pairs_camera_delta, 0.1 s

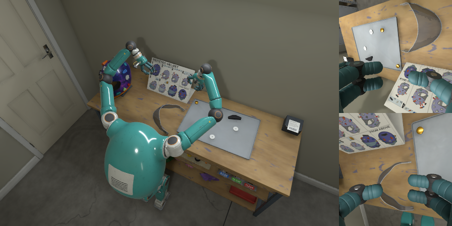R 174 -200 1535, -25 34 91, 77 64 -3, 32, tips 0 -25 129, 12 24 131, -12 24 131. L -135 -283 1508, 54 72 43, -61 -2 79, 33, tips 0 26 129, 12 -24 131, -12 -24 130. Base. Camera 2211, -5 -62 -79

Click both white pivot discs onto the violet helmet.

R: position x=+0 y=+0 z=+0 grip=+1 thumb thumb_x=+0 thumb_y=+0 thumb_z=+0 index index_x=+0 index_y=+0 index_z=+0 middle middle_x=+0 middle_y=+0 middle_z=+0 | L: position x=+0 y=+0 z=+0 thumb thumb_x=+0 thumb_y=+0 thumb_z=+0 index index_x=+0 index_y=+0 index_z=+0 middle middle_x=+0 middle_y=+0 middle_z=+0 | base forward=-3 left=-34 turn_left=-0.9
